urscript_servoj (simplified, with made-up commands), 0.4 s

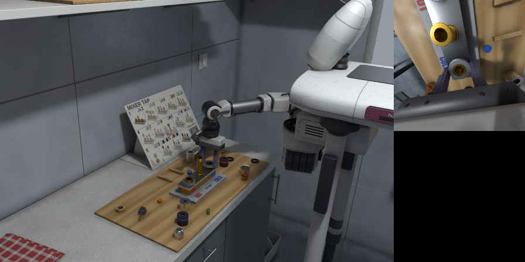R joints 74 100 -87 126 -80 86 -39, 622 -69 85, 0 1 -100, 100 0 0, 45. Torso joints 596. Base. Camera -73 1123 801, 50 -78 -39, -84 -55 3
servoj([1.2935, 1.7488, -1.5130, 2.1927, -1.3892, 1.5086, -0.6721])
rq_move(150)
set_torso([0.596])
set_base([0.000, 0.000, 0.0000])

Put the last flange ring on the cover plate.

servoj([1.2881, 1.7478, -1.5267, 2.1955, -1.4033, 1.5048, -0.6654])
rq_move(115)
